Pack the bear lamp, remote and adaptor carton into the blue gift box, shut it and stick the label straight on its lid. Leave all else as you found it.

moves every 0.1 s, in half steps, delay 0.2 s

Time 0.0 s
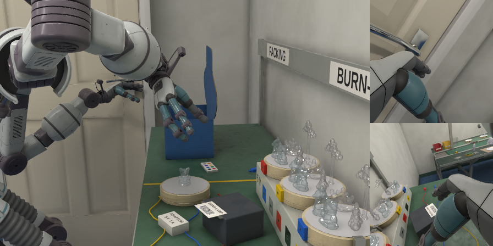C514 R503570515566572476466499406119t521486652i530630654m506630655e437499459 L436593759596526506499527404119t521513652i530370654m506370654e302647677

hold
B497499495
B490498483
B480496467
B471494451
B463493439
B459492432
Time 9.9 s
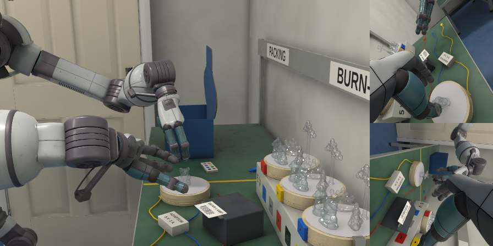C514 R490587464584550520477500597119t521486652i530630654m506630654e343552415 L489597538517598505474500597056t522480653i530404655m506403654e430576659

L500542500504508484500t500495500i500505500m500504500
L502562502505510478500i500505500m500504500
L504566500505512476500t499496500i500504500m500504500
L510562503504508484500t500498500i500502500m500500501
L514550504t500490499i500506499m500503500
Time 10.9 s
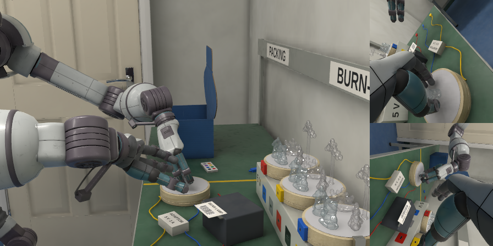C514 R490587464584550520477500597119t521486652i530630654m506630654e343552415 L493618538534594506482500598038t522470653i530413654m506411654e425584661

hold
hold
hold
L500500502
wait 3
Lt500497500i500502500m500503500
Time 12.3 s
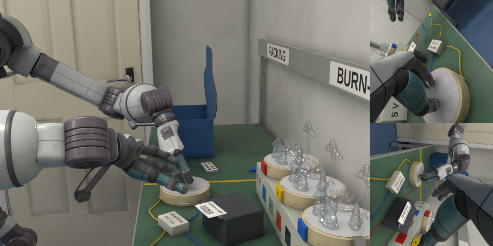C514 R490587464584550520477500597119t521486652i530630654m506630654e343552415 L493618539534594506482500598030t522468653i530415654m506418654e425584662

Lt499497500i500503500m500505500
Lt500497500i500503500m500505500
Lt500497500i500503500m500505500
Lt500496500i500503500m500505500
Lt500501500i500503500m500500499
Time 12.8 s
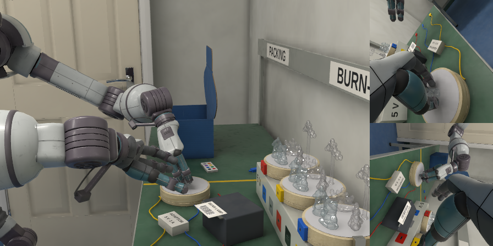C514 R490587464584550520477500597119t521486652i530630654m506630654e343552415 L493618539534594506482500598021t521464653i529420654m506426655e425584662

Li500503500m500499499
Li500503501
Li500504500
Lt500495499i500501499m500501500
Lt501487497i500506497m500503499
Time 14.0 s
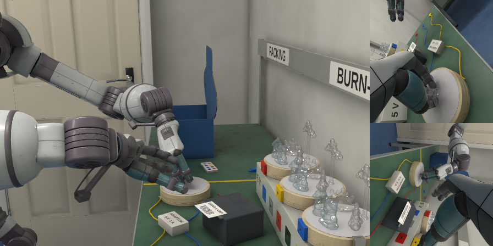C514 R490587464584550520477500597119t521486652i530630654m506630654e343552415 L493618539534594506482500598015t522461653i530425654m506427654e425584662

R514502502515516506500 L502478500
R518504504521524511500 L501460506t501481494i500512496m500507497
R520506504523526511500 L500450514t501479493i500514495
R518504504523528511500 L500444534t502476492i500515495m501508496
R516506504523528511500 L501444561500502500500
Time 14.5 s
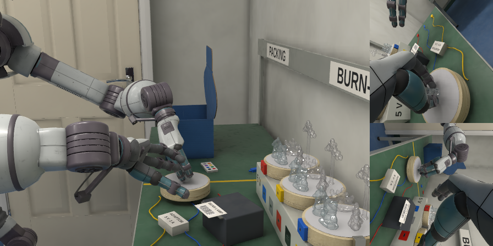C514 R494588465583554513495484599119t521486652i530630654m506630654e343553415 L493610541534594506482500598014t522461653i530425654m506428654e426581663

R514506504523528513500 L501442579
R512508503521528513500 L502442587t501476492i499515495m500509496
R510506503521528513500 L502442587
R508508503520528515500 L502442587e487464571
R503508504520528515500 L502442587e485462571
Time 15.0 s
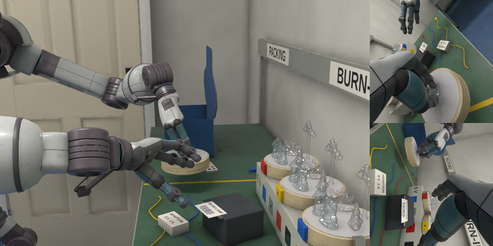C514 R497590465579562504520467592119t521486652i530630654m506630654e343549414 L493596559534594506483500599014t522461653i530426654m506428654e424575679

R502506504520528515500 L501440589
R497508506516524516500 L502448583500502502500
R496504503512520514500 L502460569
R494504503511516511500 L501470557
R494506501511514509500 L500474550
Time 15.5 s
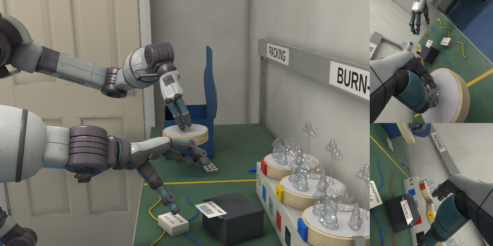C514 R497593466569573497548458577119t521486652i530630654m506630654e345534412 L494582582534594505484501599014t522461653i530425654m505428654e420567695

R496502502509512507500 L501478540
R494502503507508507500 L500484532
R494500501505508507500 L499488528
R494500501503508506500 L499488526
R494500503503508504500 L501490526
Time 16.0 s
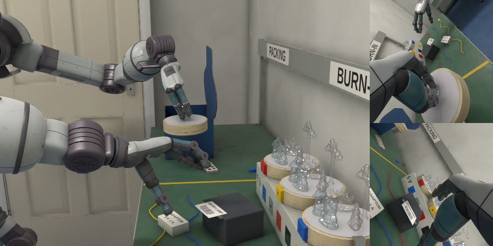C514 R495594466564577497556456570119t521486652i530630654m506630654e345528411 L494578591533594505484500599014t522461653i530425654m505428654e416564702

R494502503505508507500 L501488528
R494502503505508507500 L501488526
R497498506503508504500 L500490520
R499498508e498514500 L500496516e495498505
R499500508502504502500e496520502 L499496512e495494511
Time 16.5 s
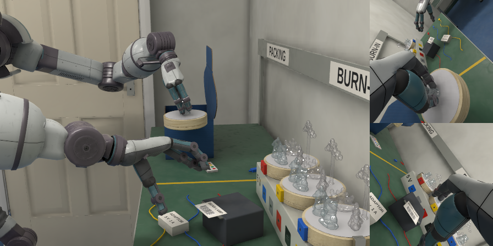C514 R494594467560580497563456564119t521486652i530630654m506630654e345527411 L494576598533594505484500599014t522461653i530425654m505428654e414563706

R497502506504502502500e492524501 L499496510e495492511
R496498500504504502500e492524501 L501494510500500498500
R493502495e488524501 L499498512
R495498495502504502500e488522501 L499494512
R494498497502504502500e490518501 L499494512
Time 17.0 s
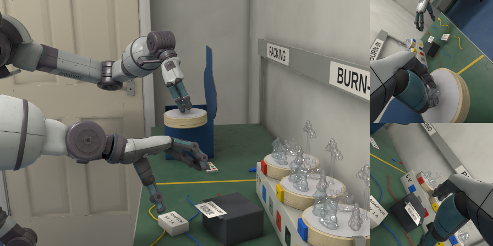C514 R493594468558581497565456562119t521486652i530630654m506630654e344531411 L494576601534594505484500599014t522461653i530425654m505428654e412562709

R496498500502504502500e490520501 L501496510
R498498502e490522501 L501496510
R498498502502502502500e496528503 L499496512
R496500500502504502500e492522501 L499496512
R496500500502504502500e494524503 L499494510
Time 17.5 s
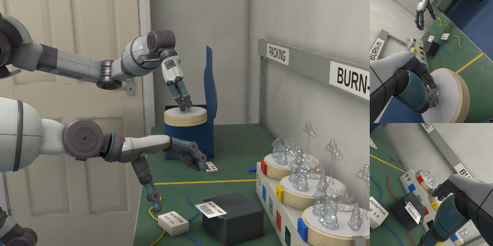C514 R492594468556583496568457559119t521486652i530630654m506630654e341537412 L494575604534594505484500599014t522461653i530425654m505428654e411561710

R496500502502502502500e494524503 L501494510
R496500502504502502500 L501496512
R496498502504504502500 L501496512t500477492
R496500502502504502500e493528505 L499496512
R496500502502504502500e493530505 L499496512
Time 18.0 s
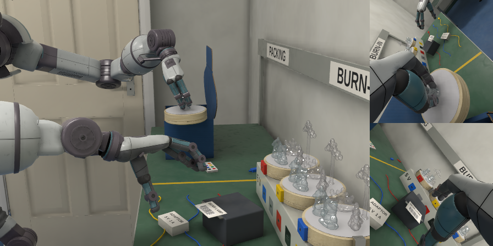C514 R491594468554584497571457556119t521486652i530630654m506630654e339542412 L494574607534594505484500599014t522461653i530426654m505428654e410561712

R490496503505508507500e484568514 L498494530
R477496505510512513500e474622531 L499494554502502500500
R469492506512516514500e477658554 L500490570
R465490510512518516500e486666569 L497494574
R463488510512518516500e502664585 L499498572
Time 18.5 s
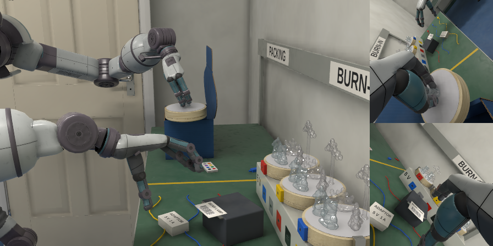C514 R486593469547588498578459547119t521486652i530630654m506630654e335566419 L494573617534594506485500599014t521461653i530426654m505428654e405559718

R462486512512516518500e518656599 L501500573
R458486511512516518500e533646611 L501500579
R454482513512516518500e548634621 L500502587m501510495
R448480514512516520500e561618626 L499506593
R448474516510516519500e574594624 L500500597500502500500
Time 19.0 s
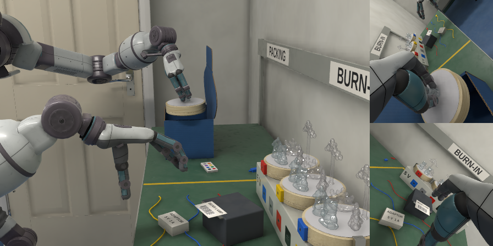C514 R475590472534594503589467530119t521486652i530630654m506630654e339606446 L494573637534594505485500599014t521461653i530426654m505428654e394557728

R462482512506512515500e558556586 L500502587
Re530520536 L498502568
L499500540
R500500498
hold
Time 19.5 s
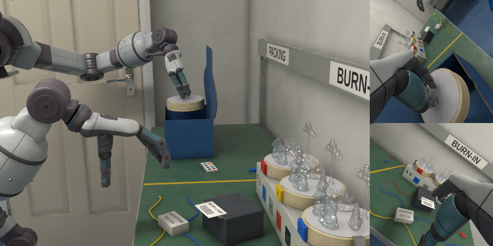C514 R467586475525597506594474521119t521486652i530630654m506630654e350620464 L494574657534594504486500599014t521461653i530426654m505428654e384554735

R500500500 L500498500
hold
hold
R498498500
R498498500
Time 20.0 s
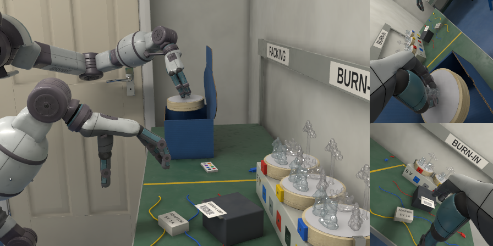C514 R467586475525597506594474521119t521486652i530630654m506630654e350619464 L494574658534594505486500599014t521461653i530426654m505428654e384554735

hold
hold
R508498519501490494500e518516530 L502520500
R516498536499478488500e532528554 L506544499
R522498549498472484500e526524548 L508568499
R526496553498470482500 L506578501
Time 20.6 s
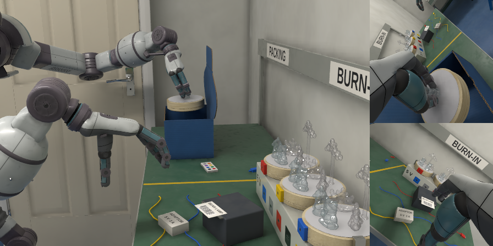C514 R469586478529596508591470529119t521486652i530630654m506630654e353622470 L494578657533594505486500599014t521461653i530426654m505428654e384556735

R524496555500470482500 L500584500
R522494555500470480500 L498584500
R522492555503472476500 L498584500
R523490557503474476500 L500584500e486524496
R524490555505476476500 L500574500e490520497
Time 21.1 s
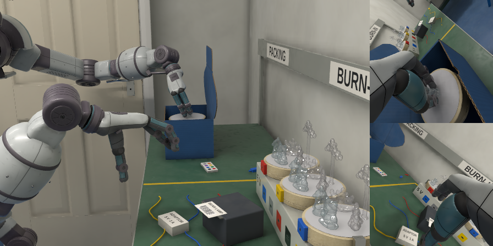C514 R475584493542589517573456551119t521486652i530630654m506630654e356625476 L495601657533594505486500599014t521461653i530426654m505428654e380564734

R522488551505478476500 L498560500e493518495
R520490549507482477500e503512527 L496546498e495516495
R521486547509484475500e500510520 L498530500
R521488547509486475500 L500516500
R523486547511486473500 L500504500
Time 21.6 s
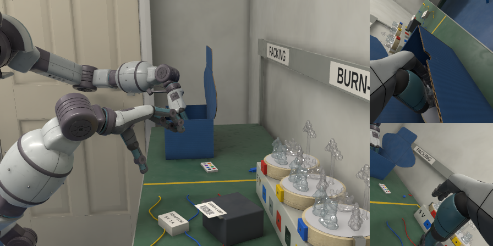C514 R482580508556577530551439560119t521486652i530630654m506630654e358628483 L495616657533594505486500599014t521461653i530426654m505428654e378569733

R524486547513490473500
R527486544513494473500
R529486540515498474500
R534490534517502474500
R539498529519508476500e499516560
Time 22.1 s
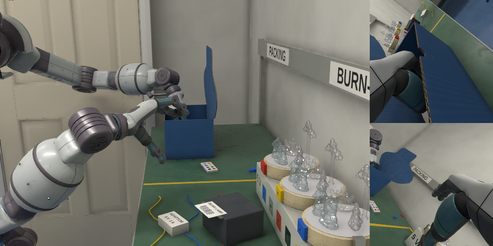C514 R489576519568560542532424557119t521486652i530630654m506630654e361633497 L495617657533594505486500599014t521461653i530426654m505428654e378569733

R542502523519512480500e489512539 Li500514495
R540510515518516484500e483510526
R537514509518518488500e483508524
R524512505511512493500e488506517
Re495502507
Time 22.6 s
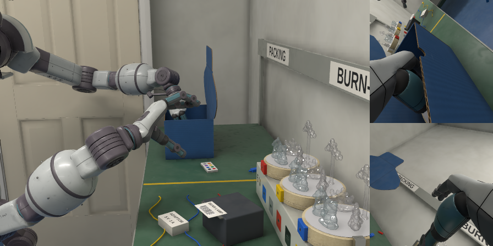C514 R501575526582538542521410539119t521486652i530630654m506630654e359636507 L495617657533594505486500599014t521461653i530426654m506428654e378569733

R500500500
hold
hold
R500496502500500498500
R502488504502500496500e501498494
R503476506503500492500e504496486
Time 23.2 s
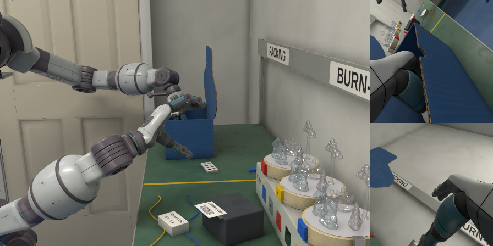C514 R502576526584536541521410537119t521486652i530630654m506630654e358636509 L495617657533594505486500599014t521461653i530426654m506428654e378569733

R505464511501500490500e508494481
R506452515502502486500e513492477
R508442519504502482500e513490473
R508436521506502481500e516488468
R507428525507502479500e520486464
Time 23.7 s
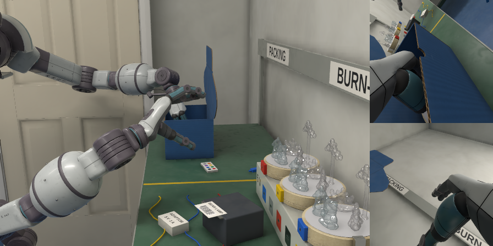C514 R503567529587528541513407535119t521486652i530630654m506630654e361634503 L495617657533594505486500599014t521461653i530426654m506428654e378569733

R505424525509504479500e521484460
R505424525510504481500e521480456
R503426527510506481500e522476454 Lt501476492i499513495m501511494
R503430527512508483500e524474453
R505438525516508488500e526474453
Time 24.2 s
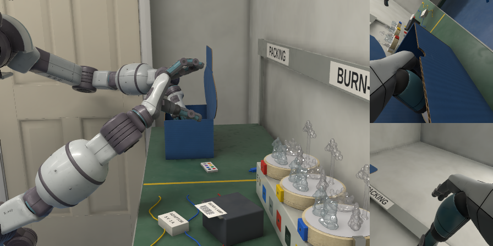C514 R505544536592507539496404527119t521486652i530630654m506630654e366629491 L495617657533594505486500599014t521461653i530426654m506428654e378569733

R510444521519508494500e529472457
R512452520522508501500e531470463
R516464520523508507500e532472472
R519478522525508513500e533472476
R525494525524508521500e535472478
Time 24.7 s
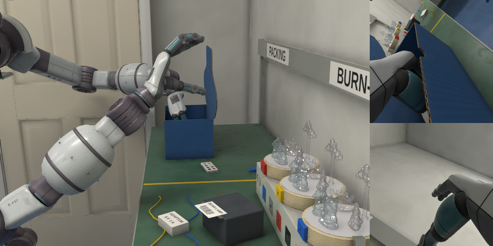C514 R508531541595499532495401510119t521486652i530630654m506630654e374621479 L495617657533594505486500599014t521461653i530426654m506428654e378569733

R527514525523506529500e533470478
R527532529520506537500e533470480
R524548535513504542500e533470480
R519564543507502545500e533468478
R511576546502500549500e531468478
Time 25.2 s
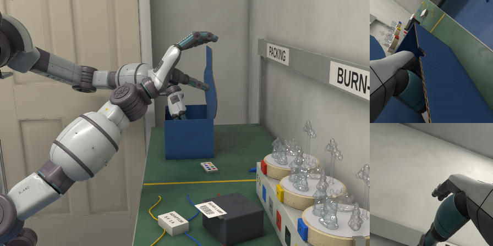C514 R515537549594520528523403491119t521486652i530630654m506630654e383613474 L495617657533594505486500599014t521461653i530426654m506428654e378569733

R500586546496500550500e531466480
R490594545492498551500e529466479
R479598544488494551500e527468479
R469598541484492550500
R459596535480492550500
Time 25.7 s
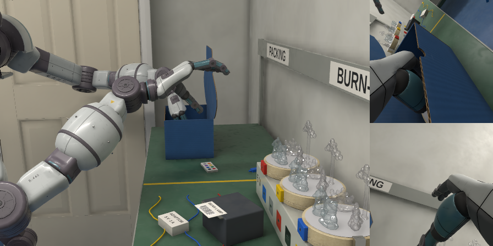C514 R515559560578556527560420494119t521486652i530630654m506630654e390606469 L495617657533594505486500599014t521461653i530426654m506428654e378569733

R454588529480492546500
R449582522481490542500
R448572516481488538500e516472484
R448562510482490534500e516472484
R453552506482492530500
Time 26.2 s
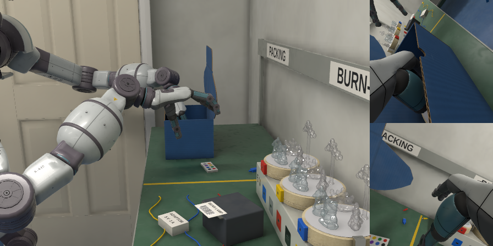C514 R502585567547586519586450511119t521486652i530630654m506630654e395600466 L495617657533594505486500599014t521461653i530426654m506428654e378569733

R459544505485492524500
R468530502490492519500
R478520501492494515500
R486512500495496509500
R494506499
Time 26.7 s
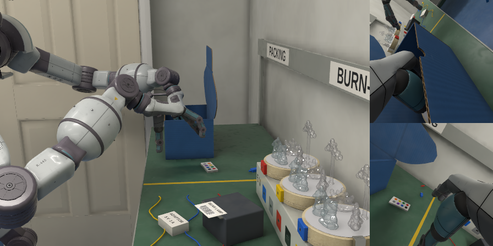C514 R490597568526596510593473523119t521486652i530630654m506630654e397596464 L495617657533594505486500599014t521461653i530426654m506428654e378569733

hold
R500500500
hold
hold
Ri499500500m500495500
Ri497500500m500471496
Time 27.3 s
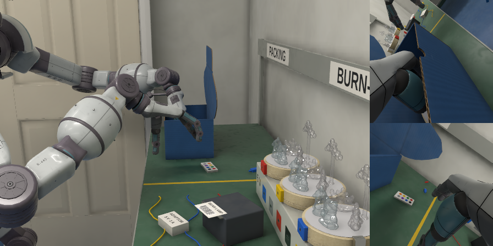C514 R488599568523597508594476524119t521486652i530630654m506630654e397596464 L495617657533594505486500599014t521461653i530426654m506428654e378569733

Ri494500499m501440476
Ri493500499m502439452
Rm502462450
Rm502486470
Rm501496490
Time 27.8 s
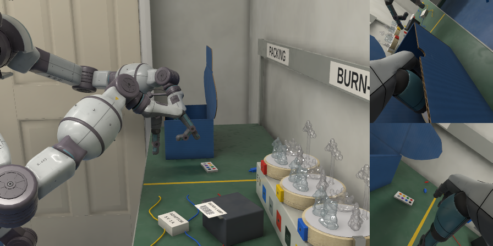C514 R488599568523597508594476524088t521486652i522629653m508559608e397596464 L495617657533594505486500599014t521461653i530426654m506428654e378569733

Rm500498493
hold
hold
hold
hold
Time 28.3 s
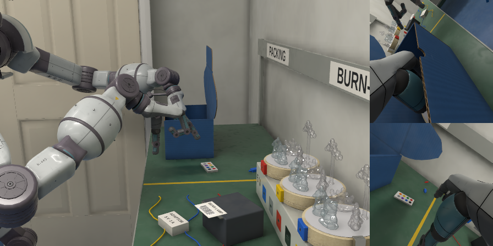C514 R488599568523597508594476524085t521486652i522630653m508554593e397596464 L495617657533594505486500599014t521461653i530426654m506428654e378569733

hold
hold
hold
Li499512496
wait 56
R502502504t500501500i500495501 Lt501477493i500510497
R505506509t500504501i500489502 Lt500490497i500505499m500505498
R507510511t500507501i500487501 L500498500t500501500i499500500m500499500
R508510513t500509501i500488501 L500496500i500499500
R510512515t500510500i500489500e509500511
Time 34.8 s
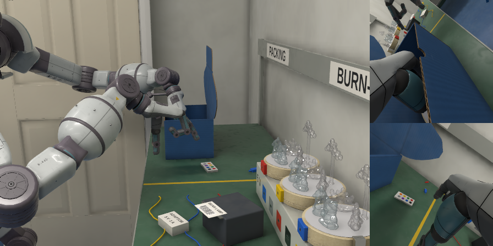C514 R489600569523597508594476524078t522489652i522621654m508554593e398597465 L495617657533594505486500599015t521461653i530425654m505427654e378569733

R510514517t500510500i500490500 L500492500t500500499i500499500m500499500
R514518520t500510500i500490495 L500472500t500502500i500498500m500498500
R515520524500500500500t500510500i501490489 L500444500t500506500i500494500m500493500
R517518526t500509498i501495491 L500416500t500509500i500491500m500488499
R515520526t500510492i501496492 L500400500t500510500i500489500m500486500
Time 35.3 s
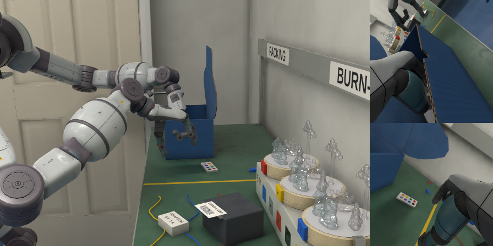C514 R492604574523597508594476524052t522505653i522601651m508554593e400598470 L495612657533594505486500599021t522465653i529423654m506424654e379567733

R515522528t502511484i501497493 L498392500500500502500i500491500
R517522526t502509494i500497500 L500394502500498502500e519460506
R517520526t500509501i502490496m500500497 L501410510496488503500e509462509
R517520526t499500498i500500498m501500500 L502432518491476507500e497470512
R515520526t500500497i500501500 L501454526487470510500
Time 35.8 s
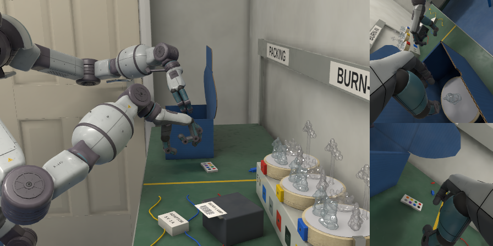C514 R497610581523597508594476524030t524523644i524592640m508554592e402601477 L495584658532594505483500598046t521475653i529409654m506409654e382558735

R515522526t500505495i500498501m500500498 L499472528487466510500
R515522526500498500500t501499495i500502499m500500501 L501484528487466510500
R515520524t500500499i500500498m499500500 L500486530487466510500
R513518522t500496498i499504499m500500502 L500488532487464510500
R512516520i500502500 L498486534489464509500
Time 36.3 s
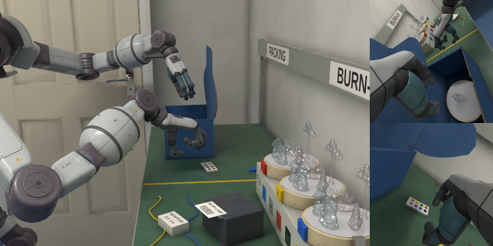C514 R501615588523597508594476525029t524524638i524592638m509554592e404603483 L494576665522598502454508588046t521475653i529409654m506409654e378554739

R510514517 L497480538489466509500
R510514517 L497472542487466508500
R508512513 L494466548487466510500
R507508509498500500500 L492460551487466510500
R503504504 L491456555489468509500
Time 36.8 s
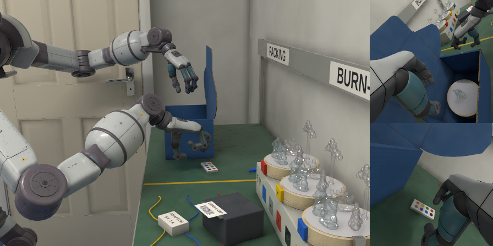C514 R504619593523597508594476525032t523522636i524594638m509554593e406605488 L493570676513599497427512567046t521475653i529409654m506409654e371550743

L493452558489470509500
L501448561489470509500e482470514
L510446564489470509500e493472509
L524450567489468511500
R500500500 L538452567489466511500
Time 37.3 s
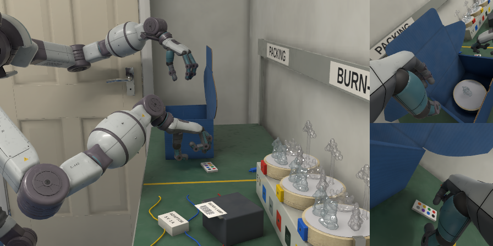C514 R504620593523597507594476525032t523522636i524594638m509554593e406605489 L493557691506599489410511542046t521475653i529409654m506409654e366543747

L552456567489464511500
L561460566489464509500
L567464563489466509500
L569468561491468509500
L564474550493472509500
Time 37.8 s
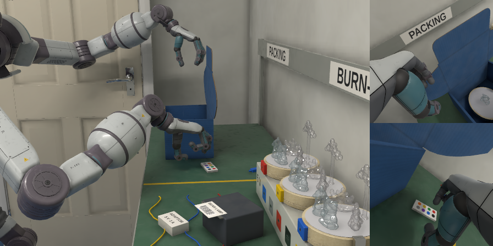C514 R504620593523597507594476525032t523522636i524594638m509554593e406605489 L506546708502598478401504511046t521475653i529409654m506409654e377540743

L552482537495478505500
L530490520498488502500
hold
hold
hold
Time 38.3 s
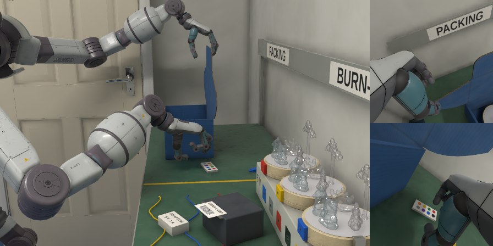C514 R504620593523597507594476525032t523522636i524594638m509554593e406605489 L517541716500596473400499495046t521475653i529409654m506409654e388538737

R520512504497500510500e523484513
R539526511494500519500
R557532515491500527500
R556540517490500529500
R543540513493500521500
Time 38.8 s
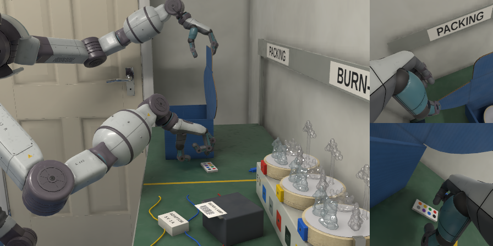C514 R509623595514599504595485526032t523522636i524594638m509554593e413601495 L516541716501597474400500495046t521475653i529409654m506409654e387538737

R521544507496500514500
R508538501
R502528498
R498520498
Ri499501502
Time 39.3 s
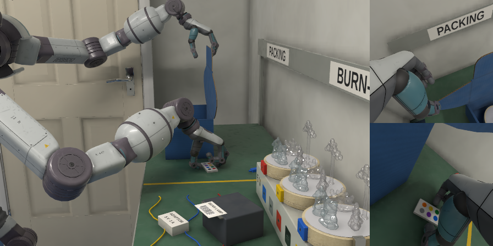C514 R516632597500600500596500526031t523522636i524593637m509554593e418599503 L516541716501597474400500495046t521475653i529409654m506409654e387538737

Ri499501502
hold
Rt501499501i499502502
R498512498
R498508498
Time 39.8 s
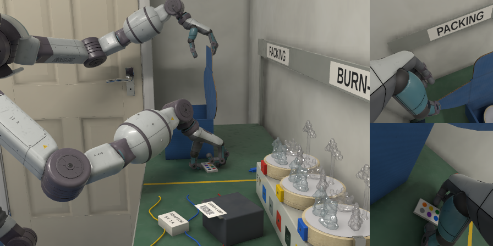C514 R516633597501600500596499526031t523522636i524594637m509554593e417599503 L516541716501597474400500495046t521475653i529409654m506409654e387538737

R500508498t501499501i499502502
R500508498t501499501i499502502
Ri499503503
hold
Rt500502497i500500498
Rt500505497i501497497
Rt500505497i501496497
